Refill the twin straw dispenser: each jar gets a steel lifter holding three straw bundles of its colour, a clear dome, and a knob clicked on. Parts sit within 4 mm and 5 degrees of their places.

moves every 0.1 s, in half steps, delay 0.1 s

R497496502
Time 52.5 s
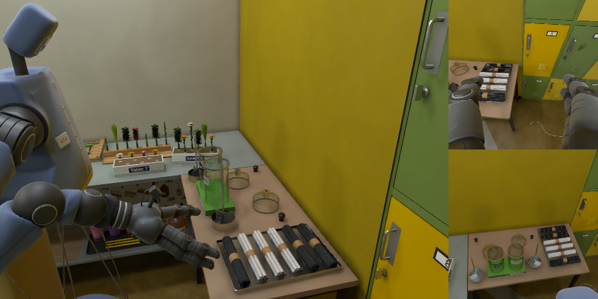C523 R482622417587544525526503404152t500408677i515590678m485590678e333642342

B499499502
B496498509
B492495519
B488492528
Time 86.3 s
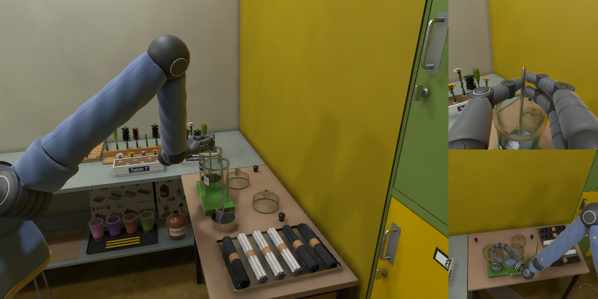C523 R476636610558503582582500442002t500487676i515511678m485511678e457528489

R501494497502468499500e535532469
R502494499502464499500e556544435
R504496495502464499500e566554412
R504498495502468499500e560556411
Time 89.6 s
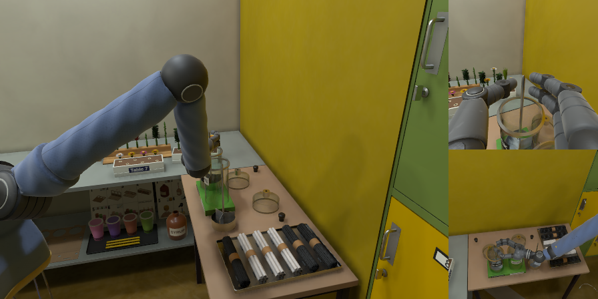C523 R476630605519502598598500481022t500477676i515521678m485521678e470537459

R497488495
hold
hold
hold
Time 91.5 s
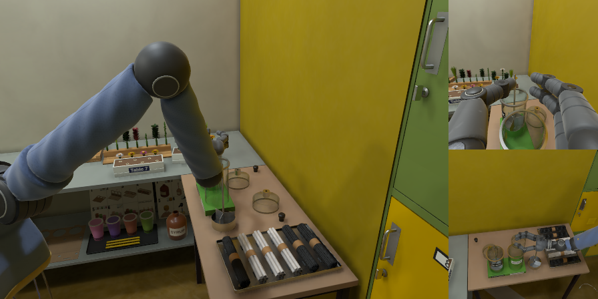C523 R484620572503502600600501496026t500475676i515523678m485523678e463527432

R533488383502482499500e488502439
R533498383502482499500e497514446
R531508387500482500500e507524451
R528530398500482500500e523544457
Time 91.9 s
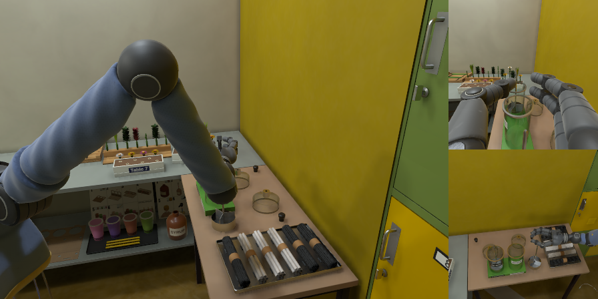C523 R491619547491502600600500509026t500475676i515523678m485523678e458525420

R524546414502484499500e537562461
R518558435502486499500e541580444
R514558454500488500500e539582445
R506552472500490500500
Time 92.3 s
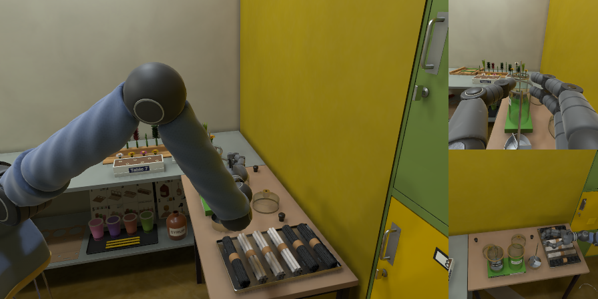C523 R496629530481501598598500519026t500475676i515523678m485523678e462535410

R502540487500494500500
R496522498
R497506499
hold
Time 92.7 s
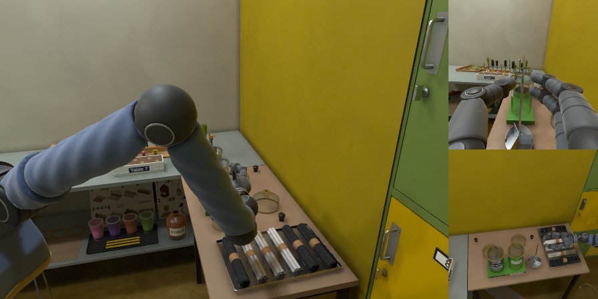C523 R497637528477501597597500523026t500475676i515523678m485523678e467544406

hold
R496500505
R495504510
R493508516
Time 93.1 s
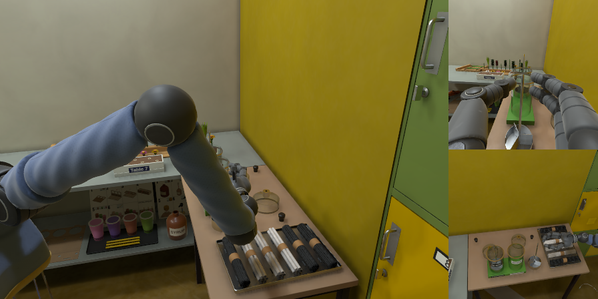C523 R497637529477501597597500523026t500475676i515523678m485523678e467544406

R493510519
R492512521
R491514524
R491516524
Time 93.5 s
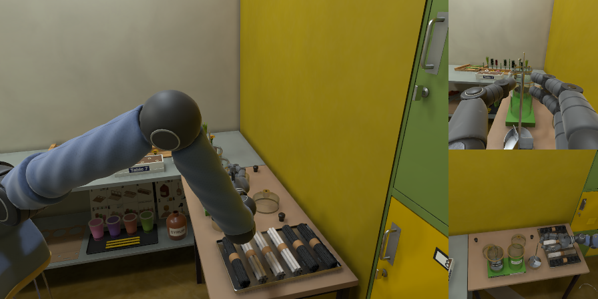C523 R496640533477501597597500523026t500475676i515523678m485523678e469547407

R491514524
R493510519
R494508513
R495502510
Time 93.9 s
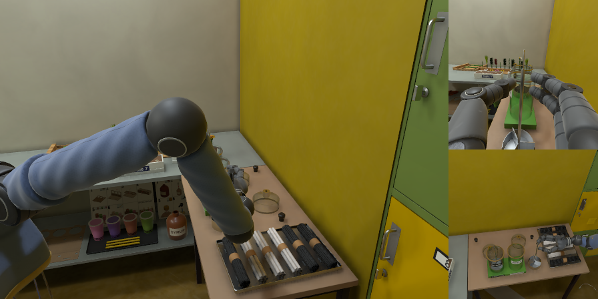C523 R495644538477501597597500523026t500475676i515523678m485523678e472551408

R495500508
R495500503
hold
hold
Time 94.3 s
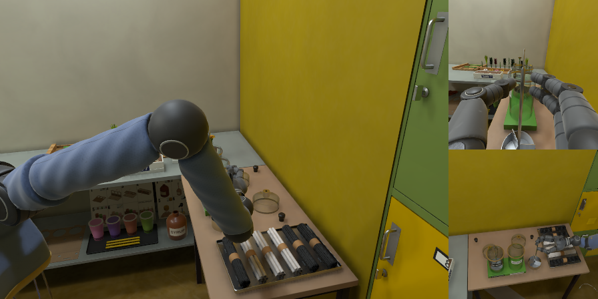C523 R494645539477501597597500523026t500475676i515523678m485523678e473552408

Rt500504500i500496500m500496500
Ri500495500m500495500
Rt500504500i500495500m500495500
Rt500504500i500495500m500495500
Rt500504500i500495500m500495500
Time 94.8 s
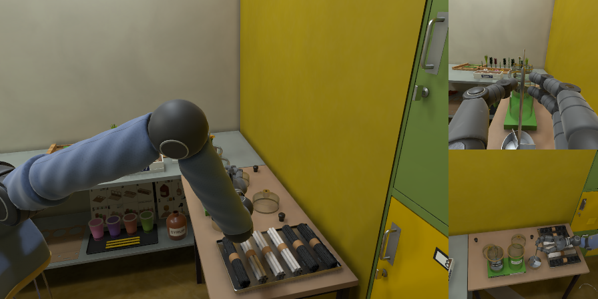C523 R494645539477501597597500523018t500478676i515519678m485519678e473552408

Rt500504500i500495500m500495500
Rt500504500i500495500m500495500
Rt500504500i500495500m500495500
Rt500504500i500495500m500495500
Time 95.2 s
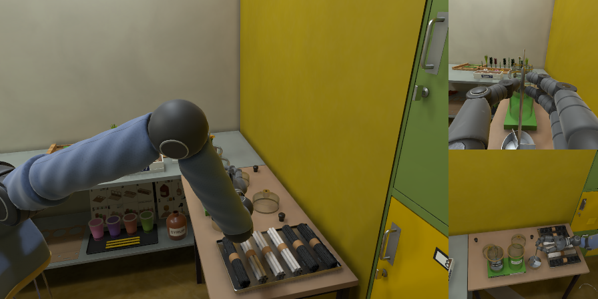C523 R494645539477501597597500523008t500483676i515514678m485514678e473552408

Rt500499500i500498500m500498500
Rt500507497i500494497m500494497
Rt500516492i500488494m500489494
Rt500522489i500484492m500484492
hold
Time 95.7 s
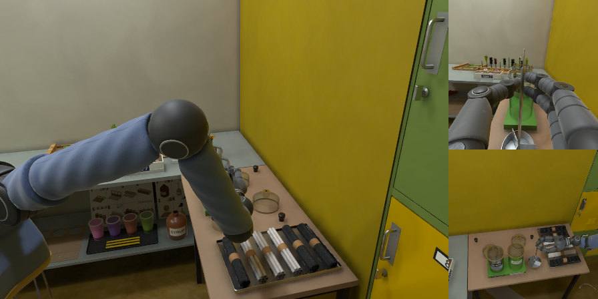C523 R494645539477501597597500523003t500485676i515510678m485510678e473552408

hold
R497486499
R497472499t500520491e495488503
R497454499e488474503
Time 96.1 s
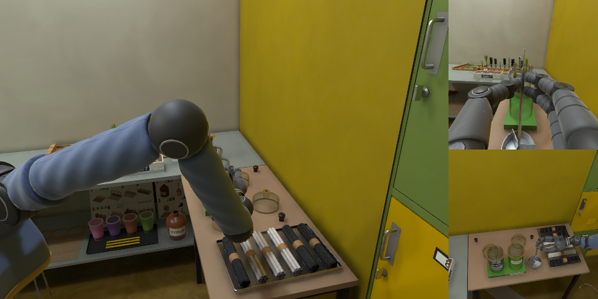C523 R494644539477501597597500523002t500486675i515510677m485510677e472552408

R497438499e480466498
R496420498e472458494
R496408498e466450491
R497400499e460446489
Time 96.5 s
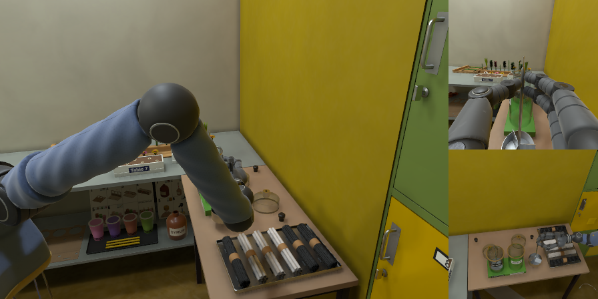C523 R494633539477502597597500523001t500486676i515510677m485510677e467542409

R497396499e458450486
R497394499e457452484
R497392499e457454484
R497394499e457460484
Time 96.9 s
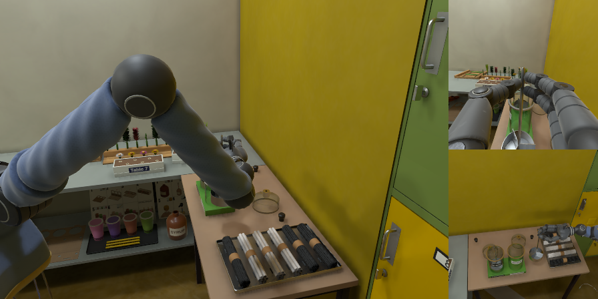C523 R494612539477502597597500523001t500486676i515510678m485510677e457529407

R497394499e459464483
R498396504501498502500e463470483
R496396509500498504500e468478480
R497402521500498507500e481502458
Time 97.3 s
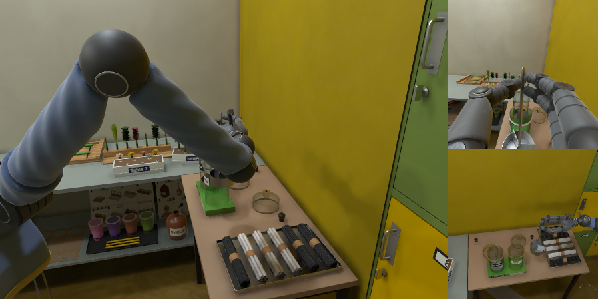C523 R494590539477502597597501523001t500486676i515510678m485510677e446518404

R496408531500498507500e492512460
R496424547500498507500e509518480
R497442563498498508500e526530489
R496468578498498508500e540534508
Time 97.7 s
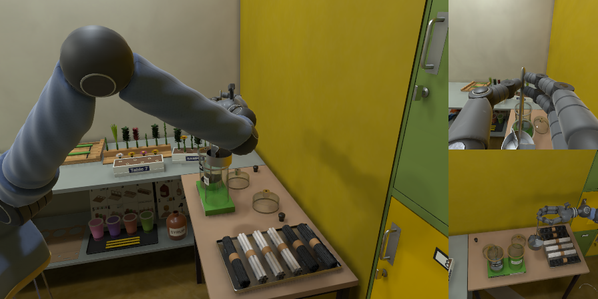C523 R494572546475502597597506525001t500486676i515510678m485510677e442518398

R495492583498498508500
R494518586498498508500
R494534581498498508500
R494544567e549532552
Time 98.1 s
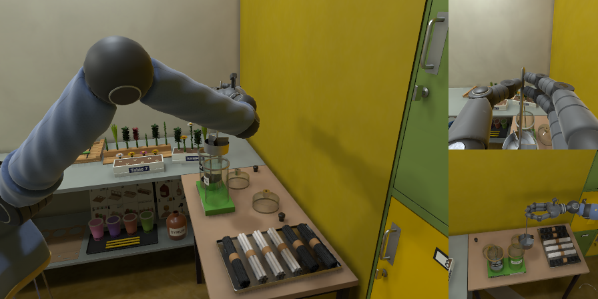C523 R494570563472502596595512527001t500486676i515510678m485510677e450523404

R494546551499500506500e543530546
R495540534e535528534
R495530519499500503500e528526523
R495516508
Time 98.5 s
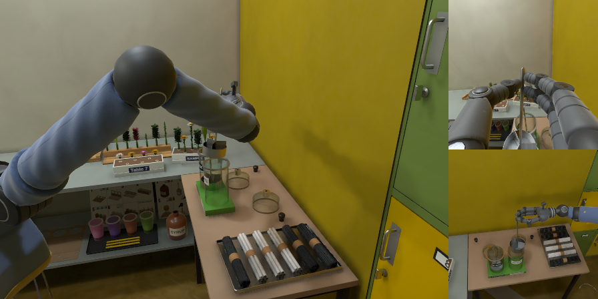C523 R494579575471502596595516528001t500486676i515510677m485510677e458528413

R497504502
hold
hold
R496502498500502500500
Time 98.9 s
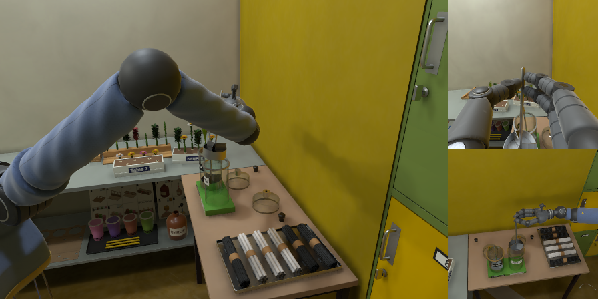C523 R494581577471502596594517528001t500486676i515510677m485511677e459529415

R496506498500504500500
R496510498499506498500
R498514497501506497500
R498516497501508497500
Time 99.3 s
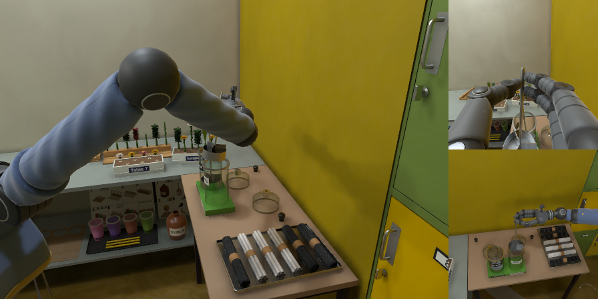C523 R494583577474502596595517526001t500486676i515510677m485510677e459528415

R498518497500506496500
R496516498501504494500
R492518498502502492500
R486520497502502492500
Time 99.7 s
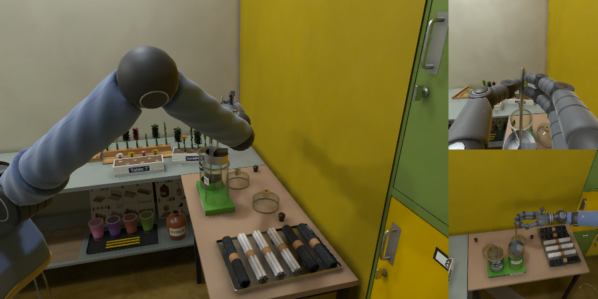C523 R494588576478502597597514522001t500486676i515510677m485511677e459528415

R480522494503500489500e508506509
R474530492503500489500e512510511
R475540494503500489500e516516511
R476556496503500489500e523526511
